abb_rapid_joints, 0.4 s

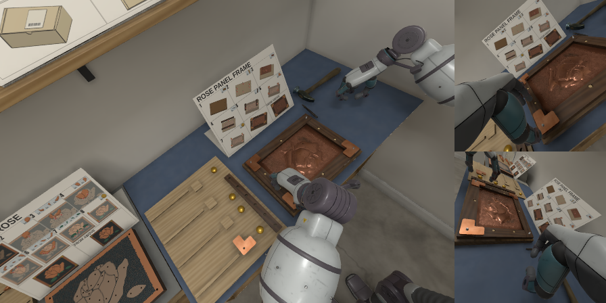R joints 33 32 -6 88 63 -86 -50, 681 -346 905, 0 0 -100, 53 85 1, 11, tips 24 36 133, 26 81 135, 8 54 93. L joints 31 39 -49 129 11 -91 57, 507 114 895, -2 5 -100, -100 -2 2, 71, tips 21 -12 153, 30 -103 155, 6 -104 154. Torso joints 557. Base. Camera 341 328 1607, 52 -16 -84, -52 -84 -16
T_ROB_R: MoveAbsJ [33.3,32.3,-5.6,87.9,63.3,-85.5,-50.5], vmax, fine, tool0;
T_ROB_R: g_MoveTo 11.3;
T_ROB_R: Set_thumb [24.0,35.8,133.2];
T_ROB_R: Set_index [25.9,80.9,135.1];
T_ROB_R: Set_middle [8.5,54.0,93.0];
T_ROB_L: MoveAbsJ [31.0,39.4,-49.0,128.7,10.8,-91.0,57.5], vmax, fine, tool0;
T_ROB_L: g_MoveTo 70.8;
T_ROB_L: Set_thumb [21.3,-12.4,153.3];
T_ROB_L: Set_index [30.0,-103.5,154.5];
T_ROB_L: Set_middle [5.6,-103.6,154.1];
Set_torso [556.9];
Set_base [0.0,0.0,0.0];

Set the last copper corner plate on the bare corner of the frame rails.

T_ROB_R: MoveAbsJ [33.2,32.3,-5.6,88.0,63.3,-85.5,-50.5], vmax, fine, tool0;
T_ROB_R: g_MoveTo 11.4;
T_ROB_R: Set_thumb [23.7,35.4,133.5];
T_ROB_R: Set_index [25.7,80.9,135.1];
T_ROB_R: Set_middle [8.5,54.1,93.1];
T_ROB_L: MoveAbsJ [42.8,41.0,-52.7,123.0,28.6,-94.6,32.4], vmax, fine, tool0;
T_ROB_L: Set_thumb [21.3,-12.0,153.3];
T_ROB_L: Set_index [30.0,-104.0,154.6];
T_ROB_L: Set_middle [5.6,-103.1,154.1];
Set_base [-0.1,-0.1,0.0];
